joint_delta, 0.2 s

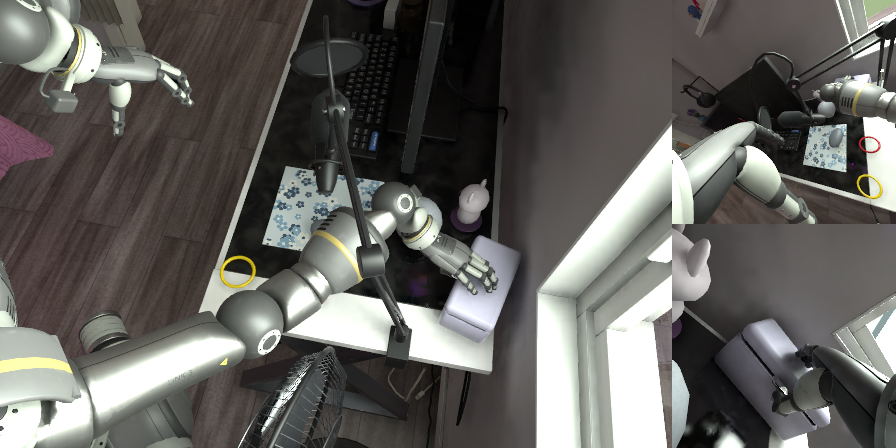R joints 73 -2 -18 38 143 79 -109, 802 -227 62, 3 -27 -96, 56 -80 24, 64, tips 15 35 101, 14 110 90, -1 113 91, -11 107 90, -24 85 87. L joints 120 38 -58 136 85 -115 91, 456 89 413, 0 0 -100, -100 0 0, 81, tips 13 10 103, 18 -89 104, 3 -90 105, -11 -90 102, -24 -88 86. Torso joints 193. Camera 382 -459 957, 29 42 -86, 83 -56 0

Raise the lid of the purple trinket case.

R508502532465549493470485t499502499i502454514m504461513r500498501l500496502 L506495500493500497498500 T497
